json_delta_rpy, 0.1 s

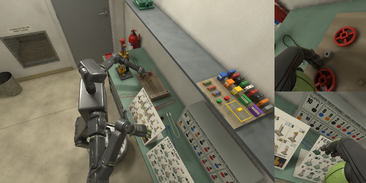R 305 -314 1205, -1 0 -100, 100 1 -1, 96, tips 15 -12 123, 21 106 124, 4 106 125, -13 107 122, -28 104 102. L 511 500 848, -1 1 -100, -33 -94 0, 66, tips 15 -6 124, 24 -87 125, 7 -87 125, -10 -40 66, -21 -39 60. Base. Camera 189 -643 2114, 14 59 -80, 98 -18 4

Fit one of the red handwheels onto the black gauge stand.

{"left": {"position": {"x": -0.6, "y": 0.4, "z": 0.0}}}
